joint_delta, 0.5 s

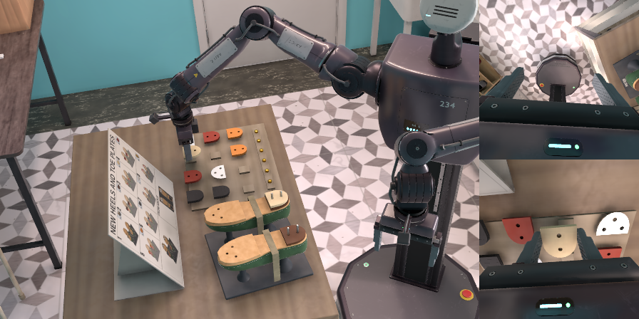R joints 17 114 -74 76 -39 34 -51, 169 -740 887, 0 -1 -100, -82 -57 0, 55. L joints 130 9 -118 83 -75 42 160, 511 34 1109, 0 0 -100, 0 -100 0, 110. Torso joints 730. Base. Camera 1447 171 2241, -64 -36 -67, -43 90 -8

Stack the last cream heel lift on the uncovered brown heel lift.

R537629594732422446583489 L500499500499500500500500 B500500500
